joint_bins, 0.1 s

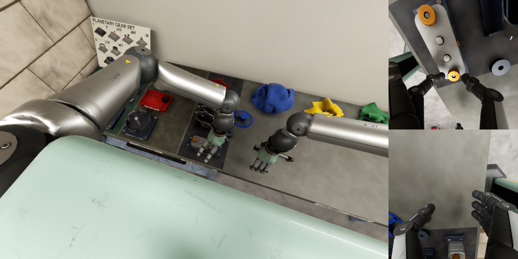R joints 80 40 -116 110 -61 -18 -24, 414 -200 934, 0 0 -100, -100 0 0, 73, tips 0 -46 145, 23 45 147, 0 45 147, -23 45 147. L joints 75 12 -107 96 -71 -17 -32, 419 13 939, 0 0 -100, 91 -42 0, 31, tips 0 25 145, 23 -101 131, 0 -24 146, -23 -101 130. Torso joints 930. Base. Head 19 62. Camera 117 19 1638, 44 15 -88, 33 -95 0

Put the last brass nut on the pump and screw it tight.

128 128 128 128 128 128 128 150 128 128 128 128 128 128 128 128 128 128 128 128 130 127 126 129 129 129 172 64 128 128 128 128 128 128 128 128 128 128 128 128 127 128 128 128 128 128
